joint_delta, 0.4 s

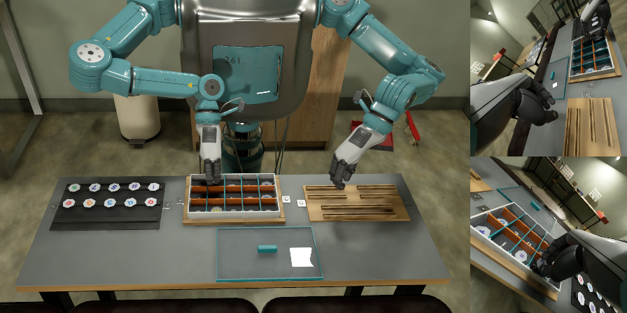R joints 94 31 -110 130 34 -88 110, 433 -97 42, 3 0 -100, 100 -5 3, 10, tips 16 37 123, 24 62 124, 7 62 125. L joints 60 48 -42 106 73 -74 -7, 528 202 118, 0 0 -100, -64 77 0, 12, tips 13 -33 124, 21 -61 125, 4 -61 125. Torso joints 255. Base. Camera 1209 -75 784, -75 3 -66, 3 100 1

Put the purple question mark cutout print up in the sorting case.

R500501500499500502499497t500499499i500502500m499501499 L500500500500500500500501t500500500i500500500m500500500 B500500500
